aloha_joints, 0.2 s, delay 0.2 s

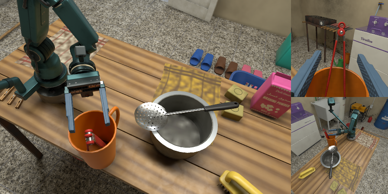R joints -11 11 138 67 -70 152, 304 -163 226, 64 -76 -10, -76 -64 0, 68. Camera 492 -322 639, -20 56 -80, 90 42 7
[-0.188, 0.197, 2.402, 1.173, -1.224, 2.645, 0.85]

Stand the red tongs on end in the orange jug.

[-0.533, -0.077, 2.437, 1.525, -1.378, 2.357, 1.00]
